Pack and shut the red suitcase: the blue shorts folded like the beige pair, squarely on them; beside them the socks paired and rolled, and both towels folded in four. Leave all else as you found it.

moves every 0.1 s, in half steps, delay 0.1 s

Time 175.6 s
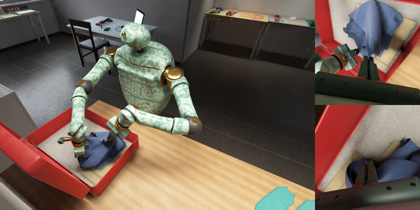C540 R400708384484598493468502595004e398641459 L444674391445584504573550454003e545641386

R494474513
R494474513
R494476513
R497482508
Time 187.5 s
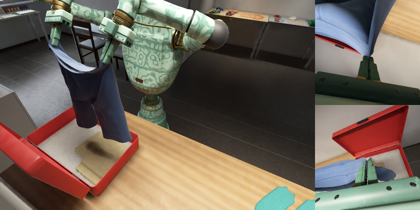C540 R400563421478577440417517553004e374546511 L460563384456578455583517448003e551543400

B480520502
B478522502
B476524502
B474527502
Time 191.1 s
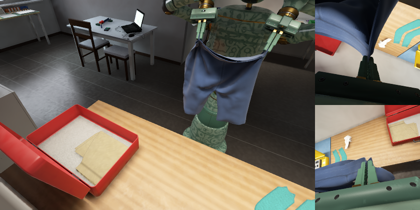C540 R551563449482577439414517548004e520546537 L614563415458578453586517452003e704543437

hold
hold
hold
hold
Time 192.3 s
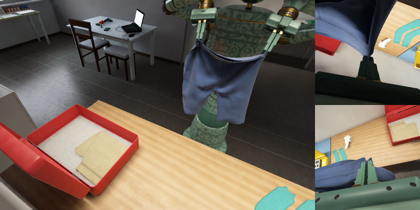C540 R551563449482577439414517548004e521546537 L613563415458578453586517453003e705543437

hold
hold
hold
hold
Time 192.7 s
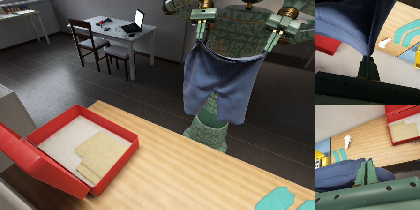C540 R551563449482577439414517548004e521546537 L613563415458578453586517453003e705543437

hold
hold
hold
hold
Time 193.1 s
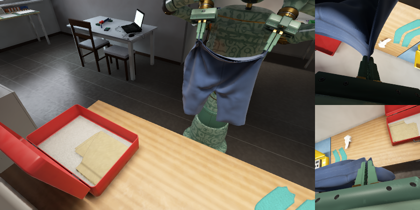C540 R551563449482577439414517548004e521546537 L613563415458578453586517453003e705543437

hold
R502502501 L502502501
R500512500e498512499 L500512500e500512500
R500524500e498526499 L500524500e499522497
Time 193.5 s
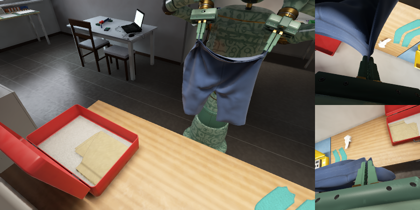C540 R551563449482577439414517548004e521546537 L613564415458578453586517453003e705543437

R500534500e497536498 L500534500e499532497
R500542500e495542497 L500540500e502538497
R499552502e493548496 L502550501e502544494
R501546503e495542497 L502546501e502540494
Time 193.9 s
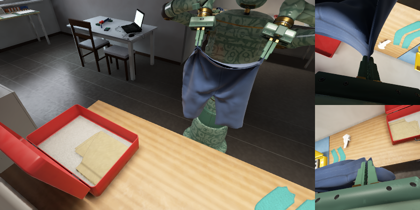C540 R551572449482577439414517548004e520553537 L613572415458578453586517453003e705550436

R502536501e498536496 L500536500e499534497
R502538501e496540495 L502538501e498538496
R499538502e496542495 L501540503501500498500e499540494
R499542502e493544496 L500544500e499540494
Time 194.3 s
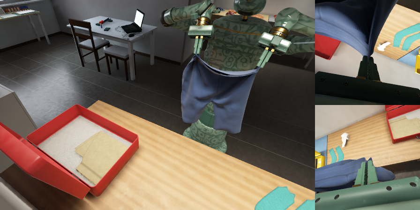C540 R551582449482577439414517548004e519563536 L613582415459578453586517453003e705559435

R500540500e494542494 L500540500e499540494
R502542501e494542494 L502540501e500540493
R502534501e496536495 L501534503e500534496
R501538503e494540494 L501538503e499538494
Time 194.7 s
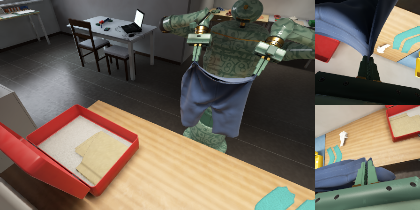C540 R551591448482577439414517548004e518572535 L613591414459578453586517453003e705567433

R499542502e494544494 L502542501e500542493
R500542500501500498500e493542493 L500542500e500542493
R502538501e495540492 L500540500e500538493
R502538501e493540493 L502538501e500538493
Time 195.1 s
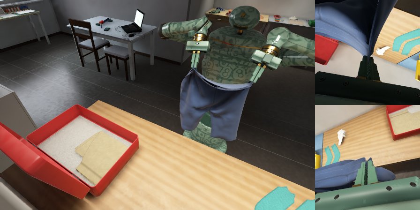C540 R551600448482578440414518548004e516581534 L613600414459578453586517453003e705576432

R501538503e493540493 L503538502e500538493
R501536503e493540493 L502536501e500536493
R501536503e493538493 L501536503e500534493
R501532503e494534494 L501532503e500530496
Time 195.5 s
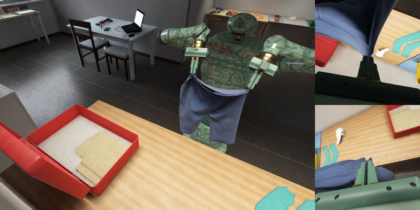C540 R551608448482578439414518548004e515590532 L613608414459578453586517453003e705584430

R502524504499500502500e495532492 L502524504e500530496
R502514504e497522493 L502514504e499522497
Le500506500
hold
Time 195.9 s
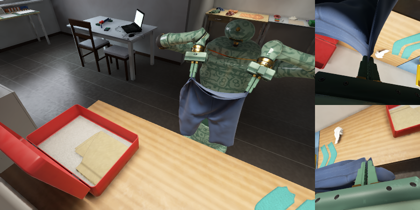C540 R551613449482577439414517548004e514597531 L613613415459578453586517453003e704590429

R502498504 L502498504
hold
hold
hold
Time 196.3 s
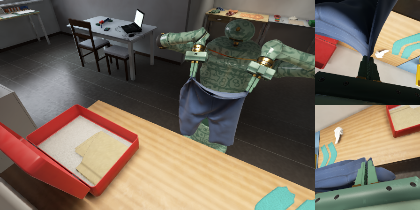C540 R551613449482577439414517548004e514596531 L613613415459578453586517453003e704590430

L502500501499500502500
hold
hold
hold
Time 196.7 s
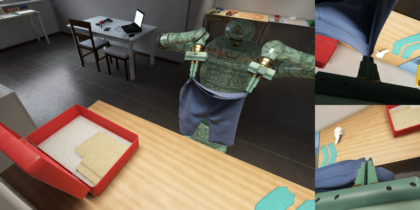C540 R551613449482577439414517548004e514596531 L614613415458578453586518453003e705590430

hold
R502528504503498499500 L503528502495512492500
R504558505506498499500 L506556502493522486500
R503570502506498499500 L506570499492526483500
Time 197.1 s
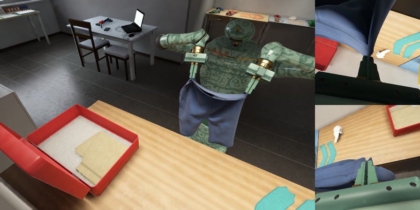C540 R551617449482578440414517547004e513597531 L614617415458578454584514447003e705592429

R503568502506500499500 L506570502493528481500
R504568505507500497500 L508568503493528481500
R505568508507498497500 L509566501492526483500
R505570508506498499500 L506568502492528483500
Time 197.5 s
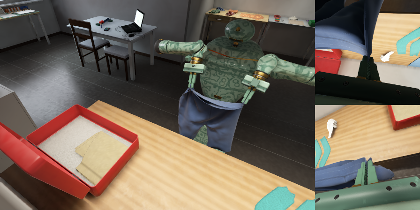C540 R552632450484581444414516548004e511605530 L615632415460581458572500431003e707600426

R504568505507498500500 L506568502492528483500
R504568505508498498500 L507568500492528483500
R504568505507500497500 L509568501492526483500
R504568505506500499500 L508568503492526483500
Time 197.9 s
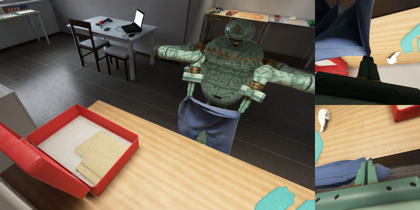C540 R552648450485584448413514548004e510612529 L616648415462584462556487418003e708609424

R502566504506498499500 L506568502492528483500
R504566505506498499500 L507568500492528483500
R503568507506500499500 L507566500491528485500
R503568507506500499500 L509566501491528485500
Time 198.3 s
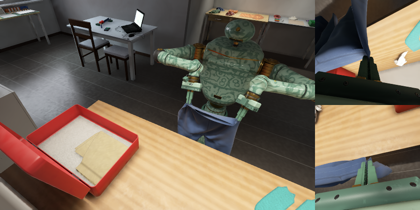C540 R553663451486586451413513548004e510620529 L618663415466587464535476409003e708616423

R504568505507498497500 L509568501492526483500
R504566505508498498500 L507568500490526482500
R502566504507498500500 L507568500490528482500
R503568507506498499500 L509568501492528483500
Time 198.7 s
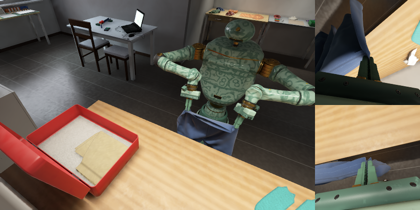C540 R553678451487589456413512548004e510628528 L619678415470589465513468406003e707624423

R504562505506500499500 L509562501494524484500
R502538504 L504538500495516490500
R501512503 L503512499
hold
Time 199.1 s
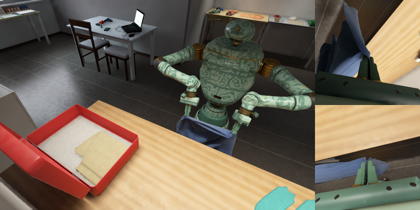C540 R554689452488590459413511549004e511635527 L620689415473590466495464407003e706630423

hold
hold
hold
hold
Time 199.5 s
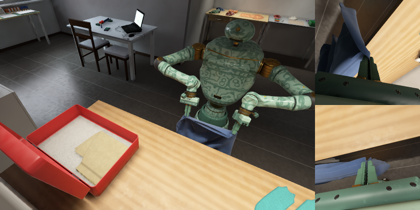C540 R554689452488590458413511549004e511635527 L620689415473590466495464407003e706630423

hold
hold
hold
hold
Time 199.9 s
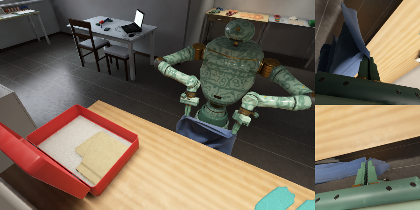C540 R554689452488590458413511549004e511635527 L620689415473590466495464407003e706630423

hold
hold
hold
hold
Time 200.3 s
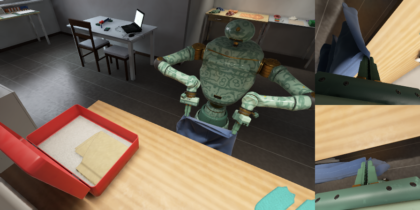C540 R554689452488590458413511549004e511635527 L620689415473590466495464407003e706630423

hold
hold
hold
hold
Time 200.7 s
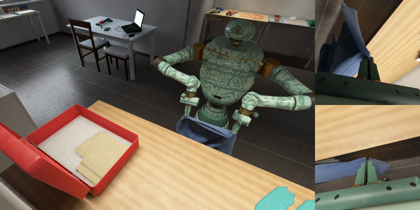C540 R554689452488590458413511549004e511635527 L620689415473590466495464407003e706630423

hold
hold
hold
hold
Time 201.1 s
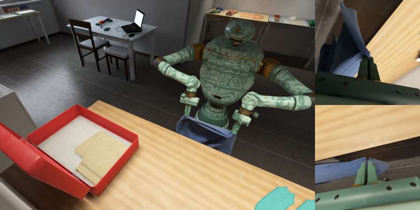C540 R554689452488590458413511549004e511635527 L620689415473590466495464407003e706630423

hold
B501500500
B503500500
B505500500
B507501500
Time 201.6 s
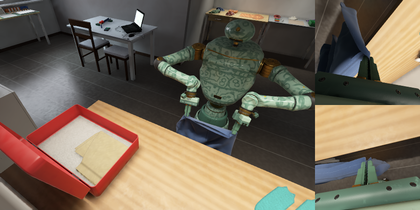C540 R554689451488590458413511549004e511635527 L620689415473590466495464407003e705630422

B509501500
B510500500
B512500500
B514500500
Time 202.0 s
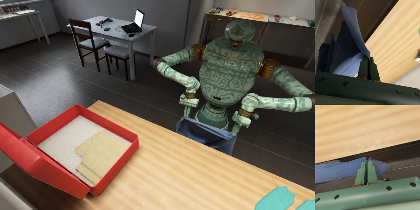C540 R552689448488590459413511549004e509635524 L618689411473590466495464407003e704630419

B515500500
B516501500
B518501499
B519500499
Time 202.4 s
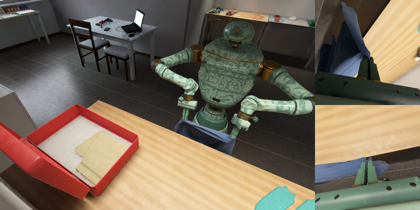C540 R549689443488590458413511549004e506635518 L615689406473590466495464407003e701630413

B520500500
B522501500
B523501500
B524501500
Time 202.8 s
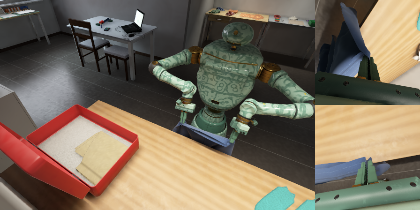C540 R545689435488590458413511549004e502635511 L611689398473590466495464407003e696630405

B525501500
B525501499
B526501499
B527500500
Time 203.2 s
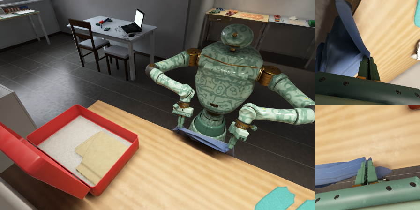C540 R540689426488590459413511549004e497635501 L606689389473590467495464407003e691630396

B527500500
B527501500
B528501500
B528501500
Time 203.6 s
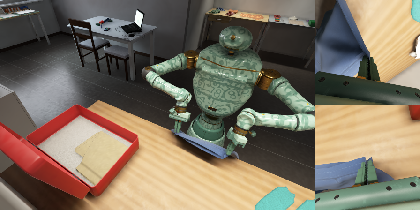C540 R534689416488590459413511549004e491635491 L600689379473590467494464407003e685630386

B527501499
B527501499
B527501500
B527501500
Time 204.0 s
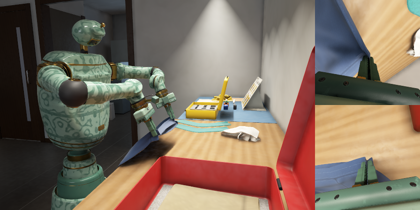C510 R498578502543590496468511406004e431523446 L522578574538590480593464512003e499519657

B526500500
R500496497 B525500500
B525501499
B524501499
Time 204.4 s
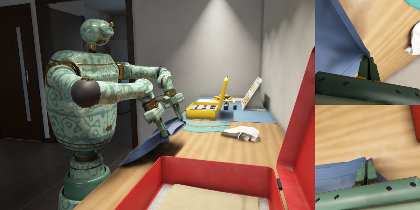C510 R509578499543590496468511406004e442523443 L533578571538590480593464512003e510519653

B523501500
B521501500
B520500500
B519500500
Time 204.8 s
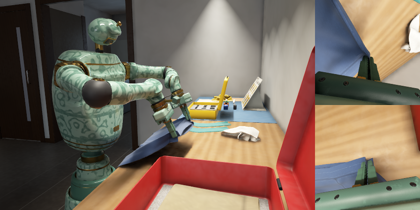C510 R518578496543590496468511406004e451523440 L543578567538590480593464512003e520519650

B518501500
B517501499
B515500500
B513500500
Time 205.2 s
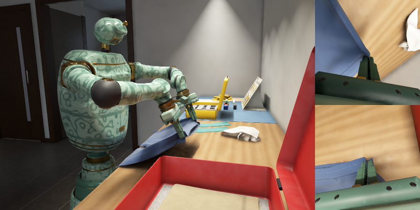C510 R526578493543590496468511406004e459523437 L550578565538590480593464512003e527519648

B512500500
B510500500
B508501500
B507501500
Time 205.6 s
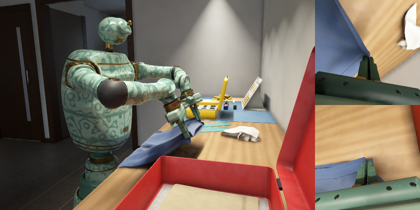C510 R530578491543590496468511406004e464523436 L555578563538590480593464512003e532519646

B505500500
B503500500
hold
hold
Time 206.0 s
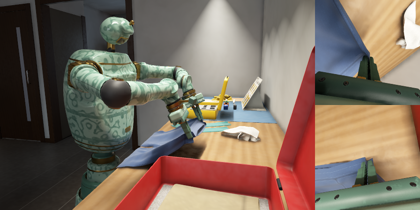C510 R533578491543590496468511406004e466523435 L557578562538590480593464512003e534519645

hold
hold
R500500500500500500500 L500498500500500500500
hold
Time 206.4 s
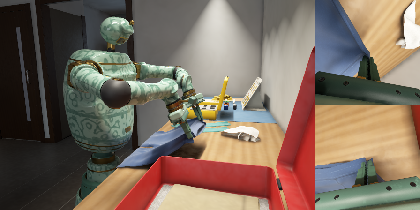C510 R533578491543590496468511406004e466523435 L557578563538590480593464512003e534519645

hold
R499496499
hold
hold
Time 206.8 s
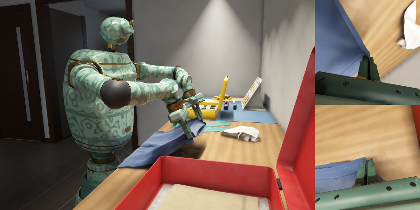C510 R532578491543590496468511406004e466524435 L557578562538590479593464512003e534519645

hold
hold
hold
hold
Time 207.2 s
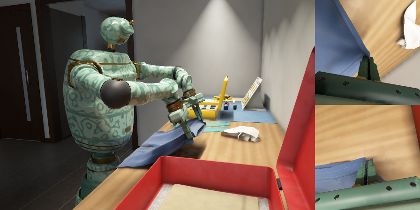C510 R532578491543590496468511406004e466524435 L557578562538590479593464512003e534519645

hold
L499500501
hold
hold
hold
